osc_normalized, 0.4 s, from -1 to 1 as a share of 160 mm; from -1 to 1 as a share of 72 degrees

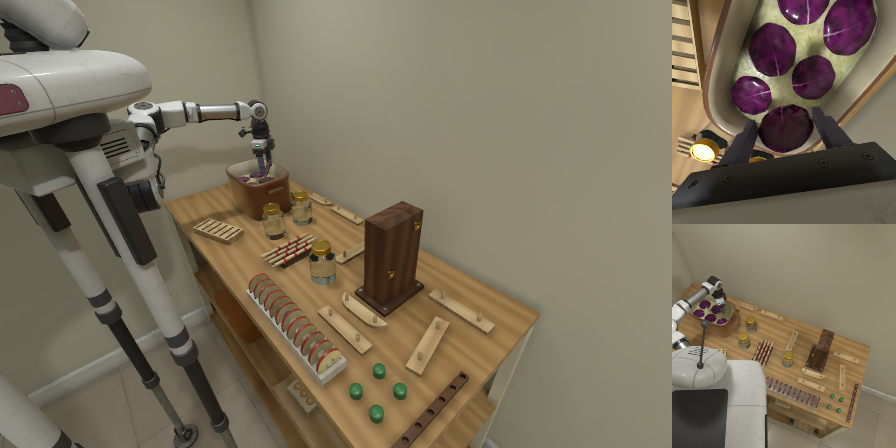R 796 58 993, -1 0 -100, 94 33 -1, 75. Base. Camera -151 -748 1456, 75 40 -53, 44 -90 -4

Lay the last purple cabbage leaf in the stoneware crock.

[0.002, -0.001, -0.061, 0.000, 0.000, 0.000, -0.32, 0.000, 0.000, 0.000]
